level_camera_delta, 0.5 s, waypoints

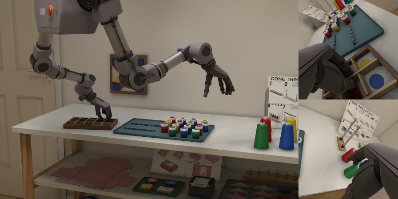R 294 347 1834, 0 100 0, 82 0 57, 96, tips 15 -12 123, 26 105 124, 5 106 125, -16 106 122, -40 102 103. L -251 582 2248, 9 100 -1, -98 9 16, 1, tips 15 -40 125, 21 -56 126, 5 -56 125, -12 -43 56, -28 -41 51. Base. Camera 610, 0 20 98, 100 0 0

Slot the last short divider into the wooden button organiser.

R500500500 L500500500500500500515t500508499i501494500m500494500r500501505l500501503 B500500500
